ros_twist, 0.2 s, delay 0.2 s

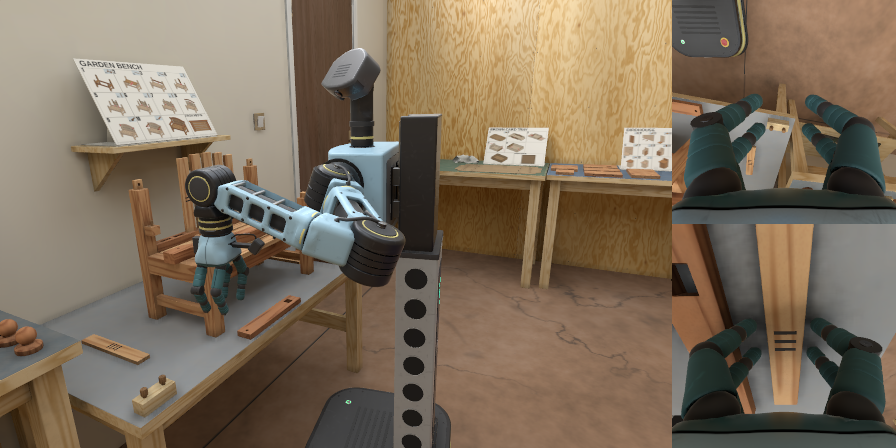R 387 -613 16, 0 0 -100, -20 -98 0, 55, tips 18 -36 131, 19 35 131, -19 35 131, -19 -35 131. L 215 469 296, 0 0 -100, 0 100 0, 43, tips 18 30 131, 19 -30 131, -19 -30 131, -19 30 131. Base. Camera -209 1116 648, 28 -92 -27, -96 -28 -3

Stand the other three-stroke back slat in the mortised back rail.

right_twist: {linear: {x: -0.002, y: -0.002, z: -0.001}, angular: {x: 0.00, y: 0.01, z: 0.04}}
right_gripper: {position: 0.042}
right_thumb: {thumb_x: 0.000, thumb_y: 0.046, thumb_z: 0.000}
right_index: {index_x: 0.000, index_y: -0.049, index_z: 0.000}
right_middle: {middle_x: 0.000, middle_y: -0.046, middle_z: 0.000}
right_ring: {ring_x: 0.000, ring_y: 0.047, ring_z: 0.000}
left_twist: {linear: {x: 0.000, y: 0.000, z: 0.000}, angular: {x: 0.00, y: 0.00, z: 0.00}}
left_gripper: {position: 0.044}
left_thumb: {thumb_x: 0.000, thumb_y: 0.000, thumb_z: 0.000}
left_index: {index_x: 0.000, index_y: 0.000, index_z: 0.000}
left_middle: {middle_x: 0.000, middle_y: 0.000, middle_z: 0.000}
left_ring: {ring_x: 0.000, ring_y: 0.000, ring_z: 0.000}
cmd_vel: {linear: {x: 0.000, y: 0.000}, angular: {z: 0.00}}
